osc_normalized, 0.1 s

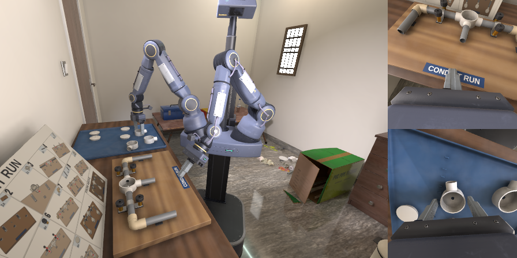R 59 -537 33, 0 0 -100, 54 84 0, 73. L 443 -130 35, 51 -47 -72, -67 -74 1, 0. Base. Camera 1032 40 478, -91 -19 -36, -22 97 4

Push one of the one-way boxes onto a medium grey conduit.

[0.000, 0.002, -0.017, 0.000, 0.000, 0.000, -0.34, 0.000, 0.000, 0.000, 0.000, 0.000, 0.000, 0.99, 0.000, 0.000, 0.000]
